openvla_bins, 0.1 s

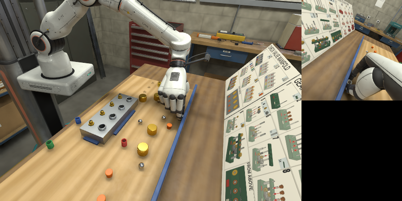R 128 57 661, 15 85 50, -38 51 -77, 4, tips 21 49 177, 22 86 178, 9 63 94, -14 59 84, -30 58 77. Base. Camera 454, 6 -81 -58

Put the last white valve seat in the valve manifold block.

126 121 122 128 128 128 0 128 128 128 128 128 128 128 128 128 128 128 128 128 128 128 128 128 128
